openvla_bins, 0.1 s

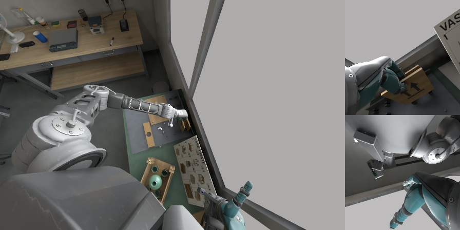R 181 207 250, 33 -83 -44, -31 35 -88, 96, tips 15 -12 123, 21 106 124, 4 106 125, -13 107 122. L 68 35 863, 1 36 93, -95 29 -10, 1, tips 15 -38 124, 24 -54 125, 6 -54 125, -10 -42 57. Base. Head 45 69. Camera 1014, 0 -36 -93

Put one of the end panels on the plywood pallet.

128 128 128 128 128 128 255 128 128 128 128 128 128 128 128 128 128 128 128 128 121 109 128 128 128 0 128 128 128 128 128 128 128 128 128 128 128 128 128 128 128 128 128
